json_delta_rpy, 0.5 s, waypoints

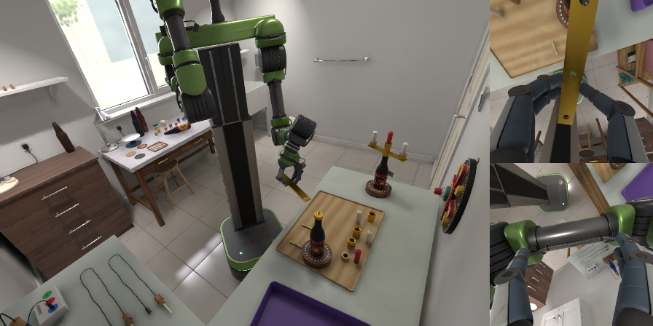R 275 -199 1548, 0 0 -100, 100 0 0, 126, tips 0 -75 146, 12 74 147, -12 74 147. L 512 97 1073, 0 1 -100, 19 -98 0, 22, tips 0 19 144, 12 -19 146, -12 -20 146. Base. Camera 1209 -220 1662, -83 17 -53, 28 95 -13

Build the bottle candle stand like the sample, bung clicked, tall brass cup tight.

{"right": {"position": {"x": 0.2, "y": 0.4, "z": 0.0}}, "left": {"position": {"x": 58.0, "y": 33.8, "z": 18.2}, "rotation": {"roll": 0.0, "pitch": -0.2, "yaw": 23.8}, "grip": 0.06, "thumb": {"thumb_x": 0.0, "thumb_y": -20.0, "thumb_z": -8.0}, "index": {"index_x": 0.0, "index_y": 18.3, "index_z": -7.1}, "middle": {"middle_x": 0.0, "middle_y": 19.0, "middle_z": -6.9}}, "base": {"forward": 0.0, "left": 0.1, "turn_left": 0.0}}
